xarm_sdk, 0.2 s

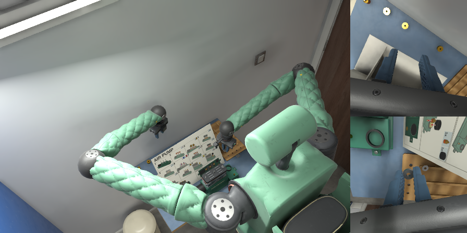R 531 -159 135, 1 0 -100, 95 31 1, 16. L 780 149 271, 12 5 -99, 34 -94 -1, 37. Base. Camera -205 496 1636, 58 -28 -76, -53 -84 -10
right.set_servo_cartesian([530.5, -159.0, 134.9, 179.7, 0.0, 108.3])
right.set_gripper_position(125)
left.set_servo_cartesian([779.6, 148.6, 271.3, -179.4, -7.5, 19.9])
left.set_gripper_position(286)
base.move(0.0, 0.0, 0.0)

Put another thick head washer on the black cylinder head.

right.set_servo_cartesian([509.5, -121.2, 157.7, 180.2, -0.2, 103.3])
right.set_gripper_position(107)
left.set_servo_cartesian([794.2, 166.0, 225.7, -179.5, -13.3, 26.4])
